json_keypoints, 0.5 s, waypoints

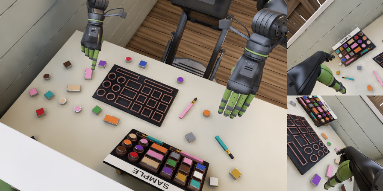R 460 -271 97, 20 -5 -98, 92 35 17, 72, tips 15 -12 123, 15 105 124, 6 43 75, -10 40 66, -21 39 60. L 529 261 293, 0 0 -100, -100 0 0, 96, tips 15 12 123, 21 -106 124, 4 -106 125, -13 -107 122, -28 -104 102. Base. Camera 1008 226 965, -47 -24 -85, -45 89 0
{"right": {"points": [436.4, -265.3, 214.9, 417.9, -286.9, 89.6, 502.3, -254.6, 105.1], "thumb": [15.1, -12.3, 123.0], "index": [15.1, 105.4, 123.7], "middle": [6.0, 43.3, 74.6], "ring": [-10.3, 39.8, 65.9], "little": [-21.3, 39.0, 59.6]}, "left": {"points": [529.0, 261.5, 412.9, 470.7, 261.4, 293.1, 586.7, 261.5, 292.8], "thumb": [15.0, 12.0, 123.1], "index": [21.1, -105.6, 124.2], "middle": [4.0, -106.2, 125.3], "ring": [-12.6, -106.9, 121.5], "little": [-28.2, -104.4, 102.2]}, "base": [0.0, 0.0, 0.000]}

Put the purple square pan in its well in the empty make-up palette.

{"right": {"points": [424.7, -279.1, 194.7, 380.2, -289.0, 74.6, 469.9, -269.3, 74.8], "thumb": [14.9, -12.0, 123.1], "index": [14.9, 105.7, 124.2], "middle": [6.0, 43.3, 74.5], "ring": [-10.4, 39.9, 65.7], "little": [-21.2, 38.7, 59.4]}, "left": {"points": [529.2, 261.6, 412.9, 470.9, 261.4, 293.0, 586.9, 261.5, 292.7]}, "base": [0.1, 0.1, 0.000]}
